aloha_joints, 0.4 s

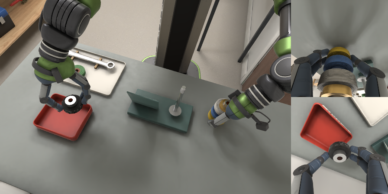R joints 16 18 75 -18 -53 -127, 650 -387 102, 24 16 -96, -54 84 0, 49, tips 0 -34 145, 12 33 146, -12 32 146. L joints -8 29 48 42 -57 129, 621 55 38, -19 -18 -97, 69 -72 0, 49, tips 0 33 145, 12 -33 146, -12 -33 146. Torso joints 803. Base. Camera 922 -187 596, -53 1 -85, -7 100 5
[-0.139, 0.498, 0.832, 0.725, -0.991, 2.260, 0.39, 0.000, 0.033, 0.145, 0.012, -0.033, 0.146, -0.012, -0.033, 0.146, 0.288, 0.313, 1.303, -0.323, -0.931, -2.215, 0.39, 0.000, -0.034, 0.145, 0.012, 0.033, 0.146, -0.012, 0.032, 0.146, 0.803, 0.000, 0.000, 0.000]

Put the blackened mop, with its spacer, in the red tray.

[-0.139, 0.497, 0.836, 0.724, -0.994, 2.262, 0.27, 0.000, 0.011, 0.139, 0.012, -0.016, 0.142, -0.012, -0.015, 0.142, 0.347, 0.375, 1.118, -0.390, -0.821, -2.112, 0.28, 0.000, -0.016, 0.141, 0.012, 0.019, 0.144, -0.012, 0.019, 0.143, 0.803, 0.000, 0.000, 0.000]
